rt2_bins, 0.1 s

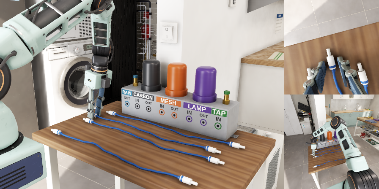R 580 230 784, 0 20 -98, 100 -1 0, 31. Base. Camera -241 -600 1209, 78 56 -29, 58 -81 0

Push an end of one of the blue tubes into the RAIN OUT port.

0 128 128 128 128 128 128 212 128 128 128
